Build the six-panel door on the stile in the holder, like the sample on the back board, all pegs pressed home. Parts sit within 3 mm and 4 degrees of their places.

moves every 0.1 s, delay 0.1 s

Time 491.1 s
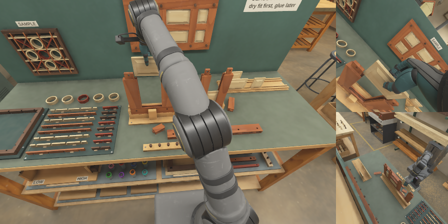C548 R481576384501600501490499600010t514526605i519549605m506549605e517555290 E495548

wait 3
R501500500500499499500t500514496m499493497
R501500500499498498500
R500501500498497497500
R500501500498496497500
R500502500498496498500
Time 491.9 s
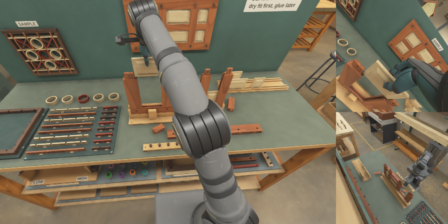C548 R481576384504600499487501599010t514526605i519549605m506549605e516556292 E495548

R501503500
R500504500
R499504500
R499504500
R501505500500500502500
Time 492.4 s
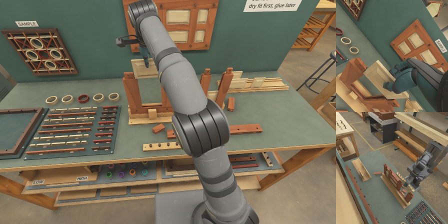C548 R481578384504600499485502599010t514526605i519549605m506549605e516556292 E495548

R503506500500500503500
R504505500
R503503500500500502500
hold
hold
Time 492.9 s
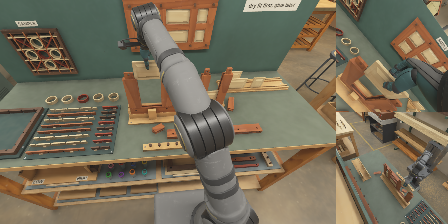C548 R481580384501600499485501599010t514526605i519549605m506549605e517554290 E495548

hold
R501509500t499514496i500494498
R501519500
R501536500
R501549501
R501559500500501500500
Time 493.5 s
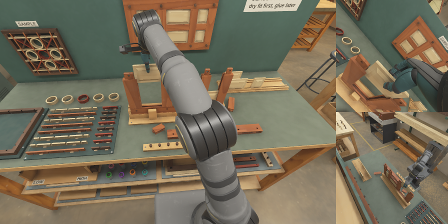C548 R481586384501600499485501599010t513526605i520549605m506549605e518553288 E495548

R501564500
R501565500
R501563500
R502554500499500500500
R502543500
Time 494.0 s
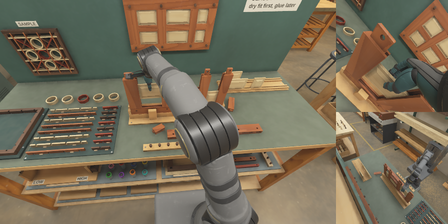C548 R481611384501600499486502599010t513526605i520549605m506549605e517554288 E495548

R502529500
R501520500500500500500t500511497i499495499m499495498
R501512500t500504499i500498499m500498499
R500506500t500499500i500501500m500501500
Rt500499500m500501500
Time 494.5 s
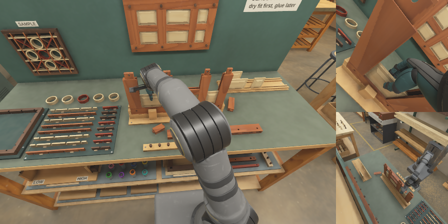C548 R481622384502600498486502599012t513526605i521550605m506549606e515555289 E495548

R501501500t500498500i500502500m500502500
Rt500498500i500502500m500502500
Rt500495500i500506500m500507500
Rt500494500i500508500m500508500
Rt500496500
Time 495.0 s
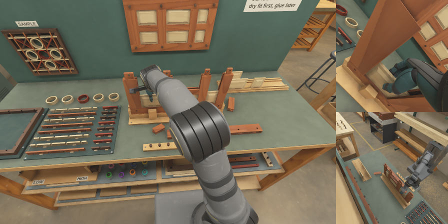C548 R481623384502600498486502599024t513520605i521556605m506556606e515555289 E495548

hold
hold
R501498500i499500500
R501490500
R501480499
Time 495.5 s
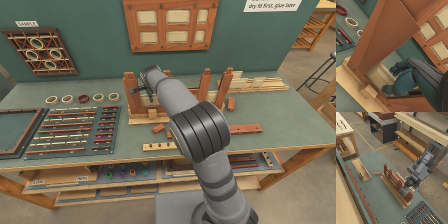C548 R481622384502600498486502599029t513518605i520560605m506559606e515555289 E495548

R501467490
R502459480
R504456476502500499500
R505458482504499499500
R505462506507498498500
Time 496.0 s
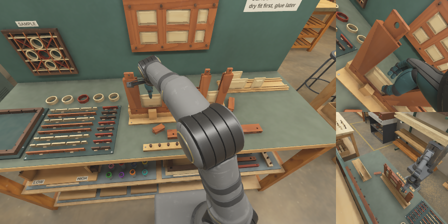C548 R482609379502600499486501599029t513518605i520560605m506559606e521550282 E495548

R505465533509497497500
R508468552509497497500
R515470560509498497500
R531472557507500497500
R548476552505502497500
